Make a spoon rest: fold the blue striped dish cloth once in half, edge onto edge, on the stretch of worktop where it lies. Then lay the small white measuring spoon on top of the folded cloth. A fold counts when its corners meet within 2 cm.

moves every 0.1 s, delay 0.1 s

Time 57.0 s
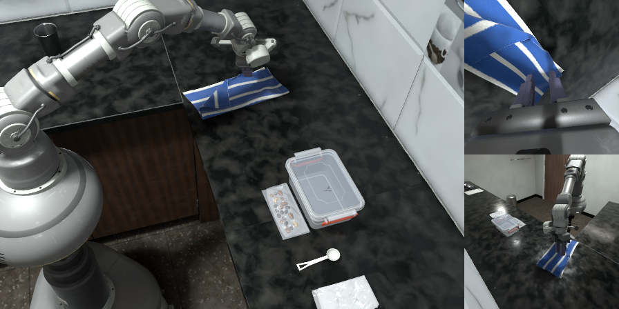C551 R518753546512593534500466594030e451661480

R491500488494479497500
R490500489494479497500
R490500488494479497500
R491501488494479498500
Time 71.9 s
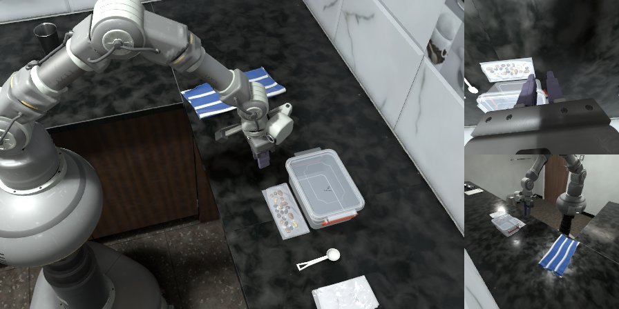C551 R523746449515599506462500592024e451632437

R464500558498499505500
R465500558499499504497
R465500557499499504500
R464500557499499504500
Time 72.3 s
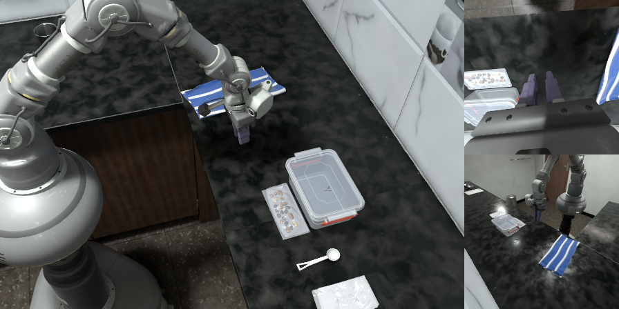C551 R509746472510599503461501592021e444629453

R464499557499498504500
R464499557499498504500
R464500557499499504500
R465501557499499504496
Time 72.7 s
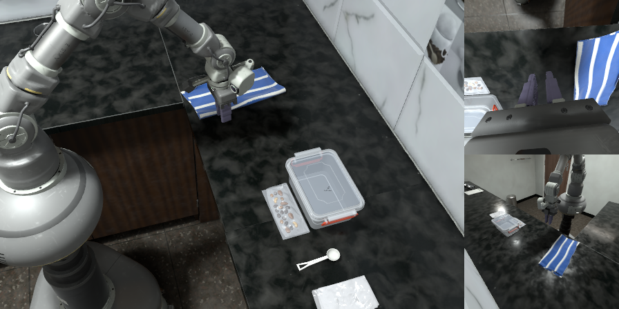C551 R496746492505600502459500591021e438628464

R465504556499499504500
R466508555499499503495
R468514551499499502500
R471518548
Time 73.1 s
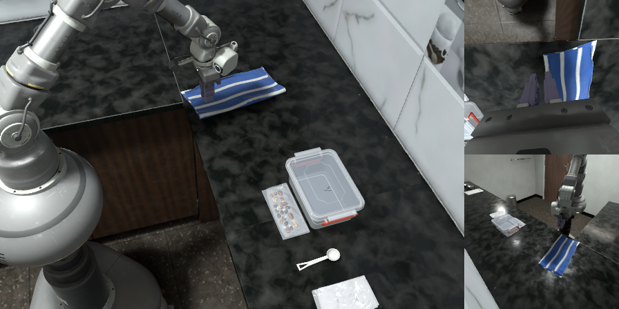C551 R484748512501600500458500591016e434632476

R474523543
R476525539
R481523531
R486517523
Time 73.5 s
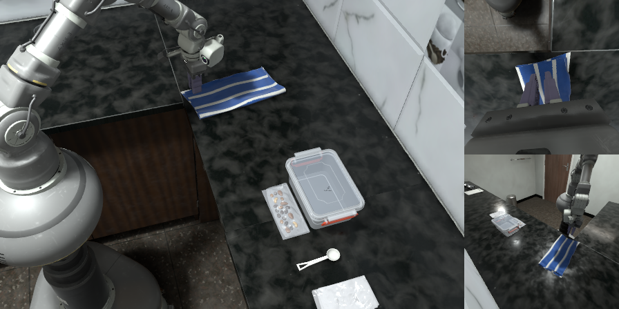C551 R475756527500600500458500591016e431639486

R493509512
hold
hold
hold
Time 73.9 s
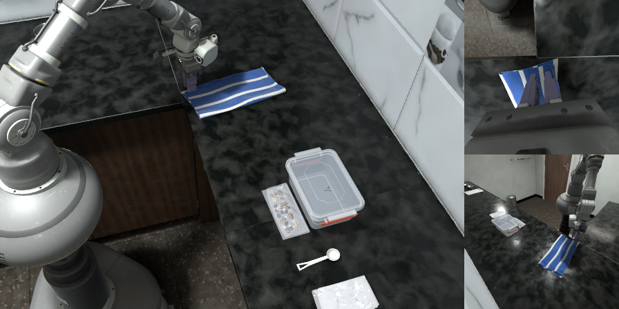C551 R472759531500600500458500591016e430641488

hold
R500507500
R500516499
R501524499
R501526499
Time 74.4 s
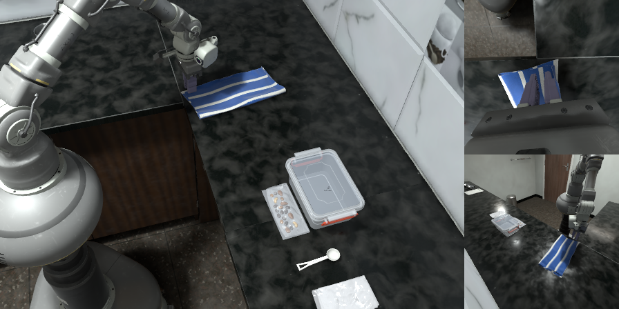C551 R472762531500600500458500591016e432643489

R499520504
R496511509
R493504514
R492501515
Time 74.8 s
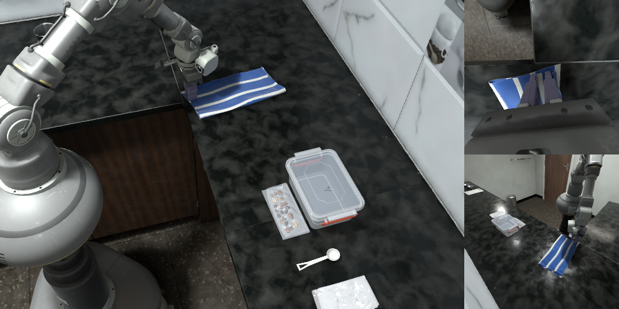C551 R472769533500600500458500591016e432648492

R492499515500500500497
R493497514
R494488511
R496480507
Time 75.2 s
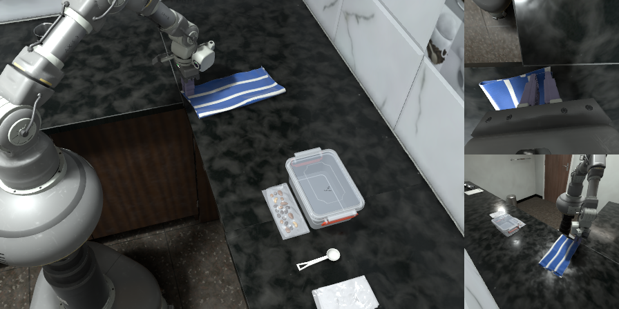C551 R469769538500600500458500591013e430648494

R498476504
R499478501
R500486501
hold
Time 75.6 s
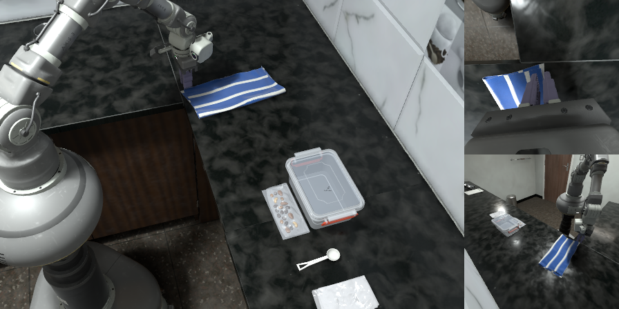C551 R469762539500600500458500591013e428645493

hold
hold
hold
R509502502500500500497
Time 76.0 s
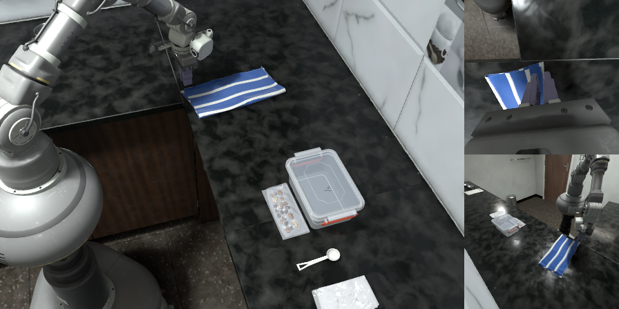C551 R469760540500600500458500591013e428644493

R520504504
R532506507
R537508508
R531513510
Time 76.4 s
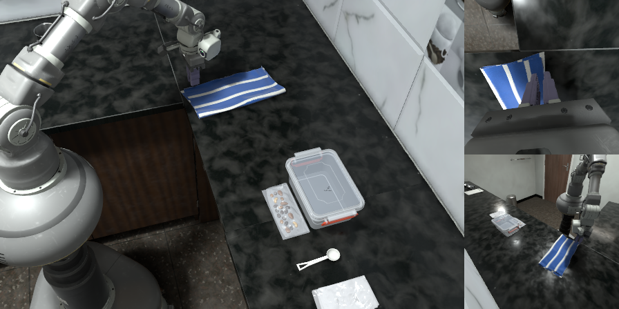C551 R478762542500600500458500591009e433650493

R520519509501500500491
R505520509
R494516507
R486509503500500499500
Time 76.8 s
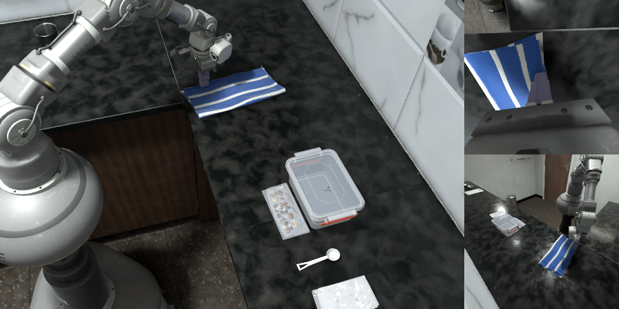C551 R482768545499600500457500591000e436659495

R481504497
R480500494
R480499492
R480500492
